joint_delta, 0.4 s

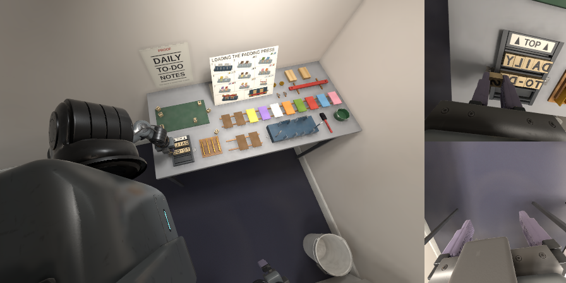R joints -23 14 -13 121 54 -99 -36, 275 -281 971, 0 0 -100, 0 -100 0, 94. L joints -49 8 32 107 -52 -53 -71, 77 418 864, 0 0 -100, 98 -18 0, 25. Torso joints 646. Base. Head 66 69. Camera 183 51 1753, 15 33 -93, 91 -41 0

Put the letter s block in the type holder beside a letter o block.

L455617374523577532228489 B500500500
